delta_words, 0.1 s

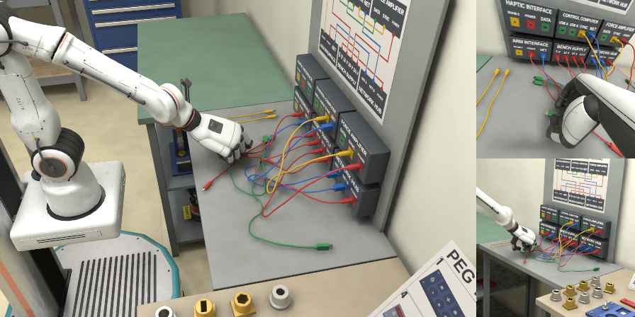R -47 761 1002, 9 92 39, 97 0 -23, 8, tips 24 46 154, 25 88 157, 9 62 106, -14 57 94, -30 56 85. Base. Camera 775, -2 62 78, 100 3 0

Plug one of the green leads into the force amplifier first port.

R left 1 down 12 away 1 tipaway 0t500500501i500500500m500500500r500500500l500500501 B500500500
